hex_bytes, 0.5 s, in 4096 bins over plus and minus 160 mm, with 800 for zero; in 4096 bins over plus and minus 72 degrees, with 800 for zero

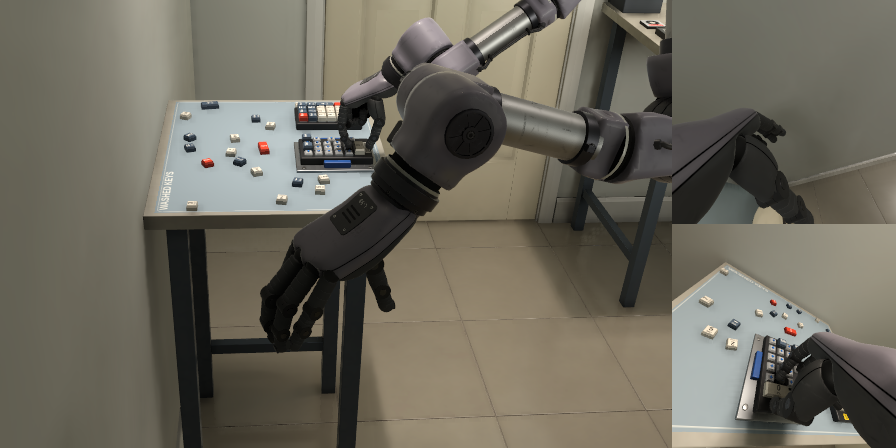R 66 656 1411, 0 100 0, -96 0 27, 13, tips 14 27 124, 22 65 126, 5 45 64, -12 42 57, -28 39 52. L 12 486 650, 0 100 0, 94 0 35, 96, tips 15 12 123, 26 -105 124, 5 -106 125, -16 -106 122, -40 -102 103. Base. Camera 700, 2 51 86, 100 -4 0

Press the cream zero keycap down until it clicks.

7E39277677458777F6CE080080080080281080C8007F484F8037FB8408037F4834800800800800800800000800800800800800800800800800800800800800800800800800800
